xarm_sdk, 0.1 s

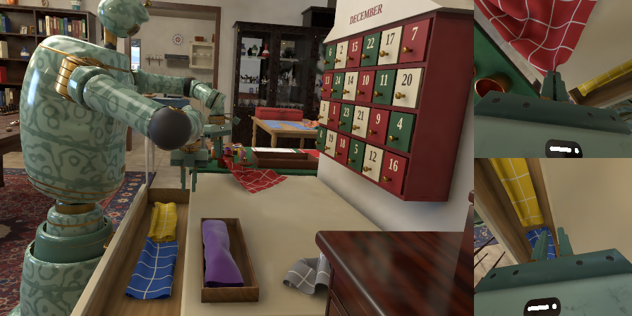R 398 -142 794, 0 -1 -100, 100 1 0, 20. L 508 142 841, 10 -5 -99, -73 -68 -4, 3. Base. Camera 413 -1162 1118, 12 97 -21, 99 -11 6
right.set_servo_cartesian([397.7, -141.8, 793.5, 179.7, 0.3, 90.4])
right.set_gripper_position(152)
left.set_servo_cartesian([508.2, 142.2, 841.4, -177.6, -6.1, -47.0])
left.set_gripper_position(20)
base.move(0.0, 0.0, 0.0)

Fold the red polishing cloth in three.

left.set_servo_cartesian([476.9, 144.8, 849.6, -178.7, -7.1, -44.9])
left.set_gripper_position(0)
